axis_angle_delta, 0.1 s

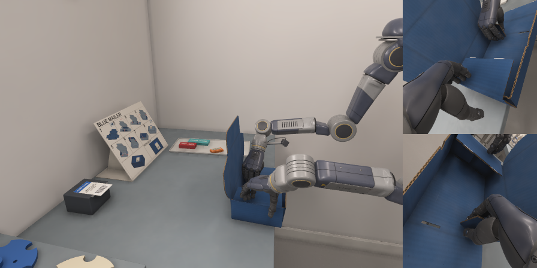R 519 -95 817, 1 1 -100, 24 97 1, 0, tips 11 36 124, 20 48 125, 4 48 123, -12 47 121, -23 47 108. L 488 149 889, 10 -10 -99, -70 70 -14, 75, tips 15 -4 125, 21 -93 125, 4 -94 125, -12 -94 122, -27 -95 107. Base. Camera 482 865 1388, 25 -90 -35, -97 -26 -3

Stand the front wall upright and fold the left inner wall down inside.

right position: -0.6 0.0 -1.6; rotation: -0.36 0.83 0.42 1.6; thumb: 0.8 3.9 -2.0; index: -0.1 -1.8 -0.9; middle: 0.0 -0.4 -0.2; ring: 0.0 -0.1 -0.1; little: -0.4 0.1 0.0
left position: 0.0 -2.4 -1.1; rotation: -0.55 -0.83 0.01 0.9; gripper: 7.8; thumb: 0.0 0.3 0.0; index: 0.0 -0.1 0.0; middle: 0.0 0.1 0.0; ring: 0.0 0.0 0.0; little: 0.0 0.1 0.0
base: 0.0 0.0 0.0
